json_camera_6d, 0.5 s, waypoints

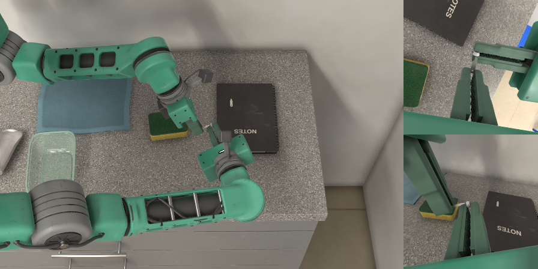R 24 -21 1349, -26 -64 72, 90 -42 -5, 4. L -5 -5 1340, 40 60 69, 20 68 -71, 5. Camera 1248, -1 -53 -85
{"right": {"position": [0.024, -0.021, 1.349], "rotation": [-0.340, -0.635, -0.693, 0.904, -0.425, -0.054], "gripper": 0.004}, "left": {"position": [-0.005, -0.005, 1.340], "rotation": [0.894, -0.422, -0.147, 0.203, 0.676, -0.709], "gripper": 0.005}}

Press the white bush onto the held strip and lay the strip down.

{"right": {"position": [0.019, -0.021, 1.346], "rotation": [-0.341, -0.635, -0.693, 0.904, -0.423, -0.056], "gripper": 0.000}, "left": {"position": [-0.005, -0.005, 1.341], "rotation": [0.894, -0.423, -0.146, 0.204, 0.676, -0.709], "gripper": 0.000}}
